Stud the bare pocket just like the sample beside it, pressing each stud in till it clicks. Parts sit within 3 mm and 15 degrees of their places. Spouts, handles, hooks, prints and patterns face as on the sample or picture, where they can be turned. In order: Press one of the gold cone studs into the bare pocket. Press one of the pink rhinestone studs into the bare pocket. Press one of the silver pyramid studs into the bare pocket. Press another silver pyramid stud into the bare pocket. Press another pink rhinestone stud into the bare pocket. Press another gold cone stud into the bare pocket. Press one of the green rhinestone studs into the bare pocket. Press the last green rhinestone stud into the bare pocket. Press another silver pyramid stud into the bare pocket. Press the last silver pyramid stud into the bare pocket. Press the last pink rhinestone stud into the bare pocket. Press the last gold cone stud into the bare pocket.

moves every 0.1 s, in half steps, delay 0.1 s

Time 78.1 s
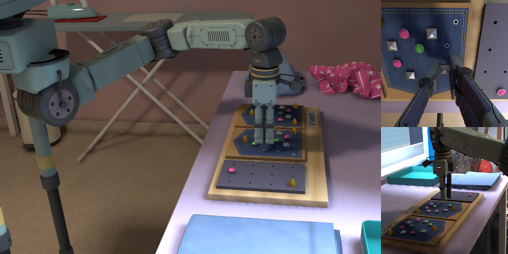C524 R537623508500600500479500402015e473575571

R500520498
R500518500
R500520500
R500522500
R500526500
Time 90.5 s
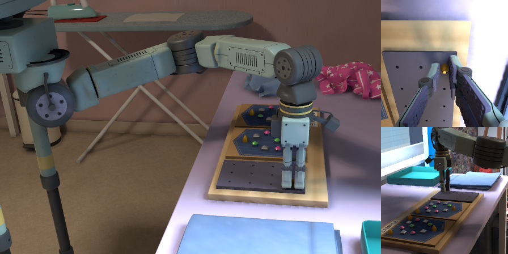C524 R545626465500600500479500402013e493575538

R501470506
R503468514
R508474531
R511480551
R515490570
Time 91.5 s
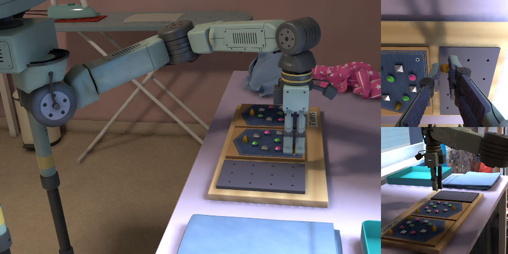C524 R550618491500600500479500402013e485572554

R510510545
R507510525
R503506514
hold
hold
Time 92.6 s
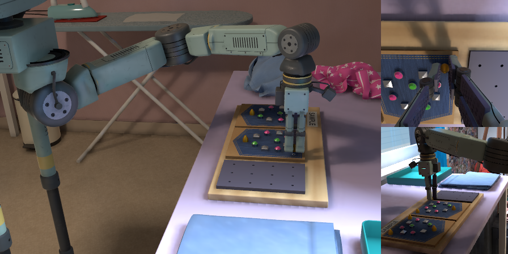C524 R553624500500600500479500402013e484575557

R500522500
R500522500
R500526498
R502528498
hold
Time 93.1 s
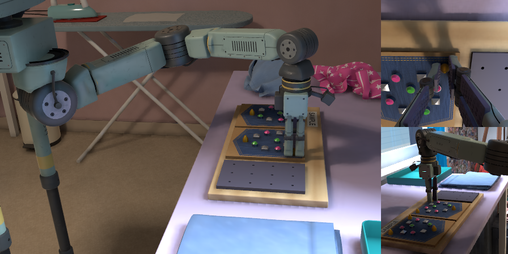C524 R553626500501600500479501402013e484576558

hold
hold
R502514498
R502508498
R502502498
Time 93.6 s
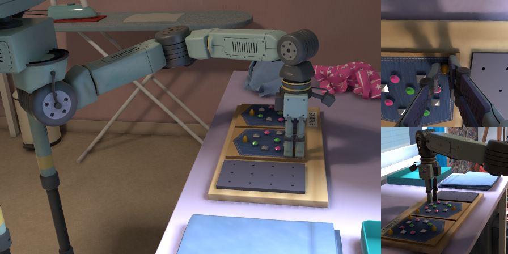C524 R553627500500600501479501402012e484576558

R502498498
R502496498
hold
hold
R500496498498500498510
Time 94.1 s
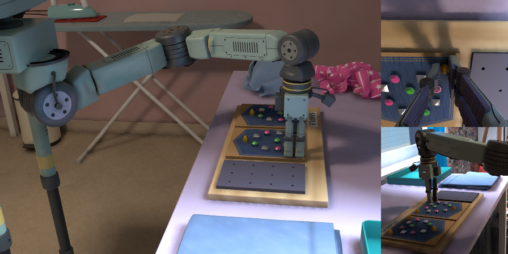C524 R553627500500600501479501402012e484576558

R500496498498500498508
R500496498500500500500
R502500500
R502494500
R500484500
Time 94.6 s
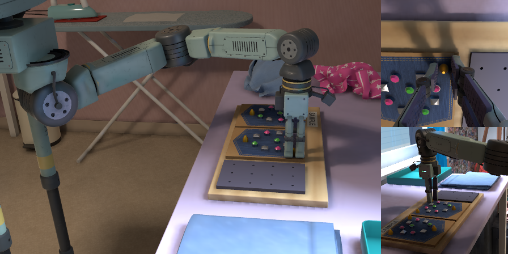C524 R553626500500600500479500402020e484576557

R500472500
R500462500
R498460502499500496540e494488503
R497464507498500488540
R496470513494500481540
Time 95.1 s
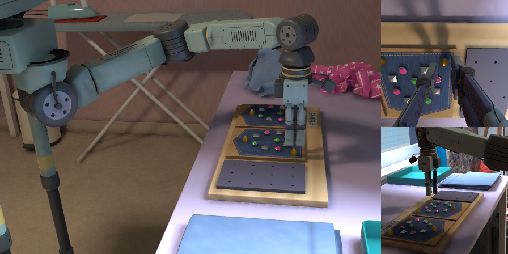C524 R552617501504600500479500402026e482572558

R495472517493500473540
R494470521492500469540
R492464524492500467540
R491456526492500467540
R489454528492500467540
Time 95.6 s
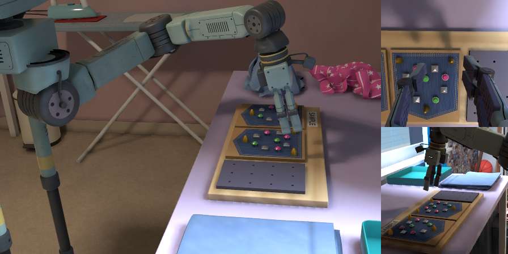C524 R551608506532595493479500402068e470570573

R491456526492500469540
R494462521492500469540
R495470517493500471534
R496480511496500478500
R499488504497500486500
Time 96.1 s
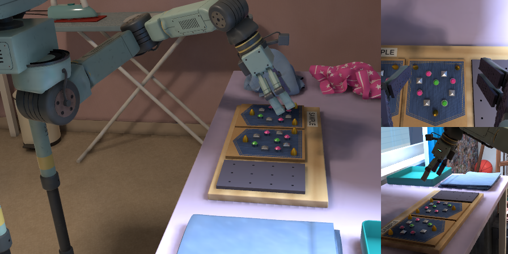C524 R549599511555582488479500402112e457572584

R500496500
hold
hold
hold
hold
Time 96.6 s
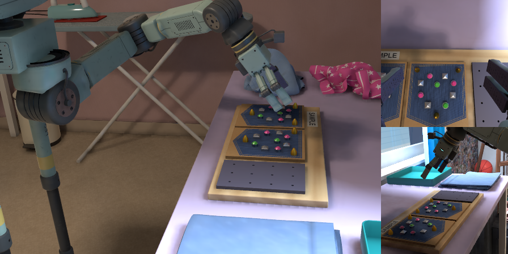C524 R549598511558581488479500402120e456572585

hold
hold
hold
hold
hold
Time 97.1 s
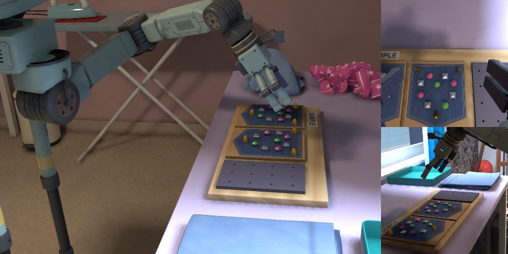C524 R549598511557581488479500402120e456572585

done
